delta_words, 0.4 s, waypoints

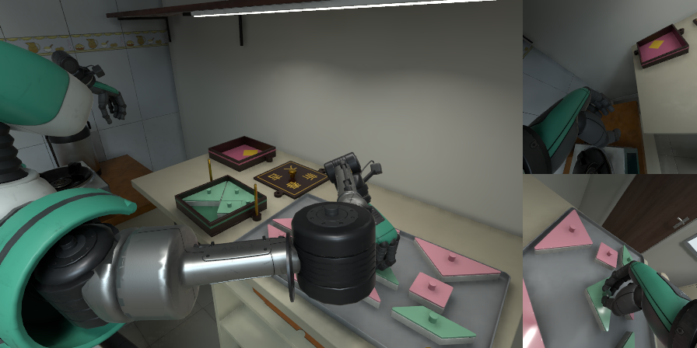R 241 488 515, 0 100 0, 59 0 -81, 6, tips 15 35 124, 24 56 125, 6 56 125, -10 40 64, -21 39 57. L -512 285 1012, 1 100 0, -39 1 -92, 36, tips 15 -22 125, 21 -72 126, 4 -73 125, -12 -73 122, -27 -75 109. Base. Camera 529, -1 46 89, 100 3 0

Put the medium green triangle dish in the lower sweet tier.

R up 4 close 6t500506499i500497499m500498499r500501496l500501497 L right 0 open 1t500500500m500500500r500500500l500500500 B500500500
